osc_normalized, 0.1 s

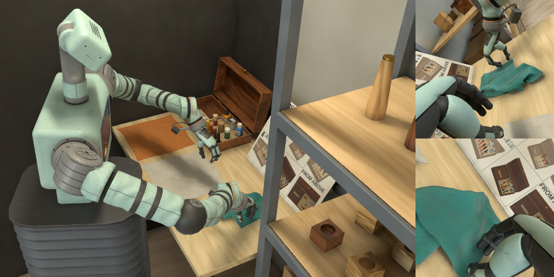R 519 12 28, 0 0 -100, 79 62 0, 22, tips 13 22 105, 18 56 106, 3 57 105. L 402 206 143, 0 -1 -100, -80 60 -1, 26, tips 13 -20 104, 18 -58 105, 3 -59 105. Base. Camera 313 -1149 1218, 5 81 -59, 100 -6 0

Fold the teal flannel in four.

[0.000, 0.002, -0.016, 0.000, 0.000, 0.000, 0.45, 0.000, 0.000, 0.000, 0.000, 0.000, 0.000, 0.000, 0.000, 0.000, 0.000, 0.000, 0.000, 0.000, 0.000, 0.000, 0.36, 0.000, 0.000, 0.000, 0.000, 0.000, 0.000, 0.000, 0.000, 0.000, 0.000, 0.000, 0.000]
